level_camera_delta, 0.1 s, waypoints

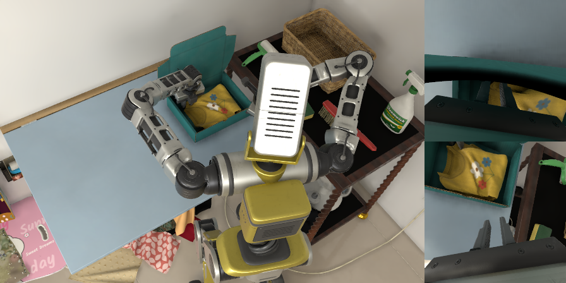R 241 1327 1058, -10 91 40, 50 -30 81, 21. L -4 1434 1159, -6 98 19, 89 -3 45, 20. Base. Camera 1460, 6 82 56, 100 -7 0

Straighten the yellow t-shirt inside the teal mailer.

L495500498500500500509 B500500500
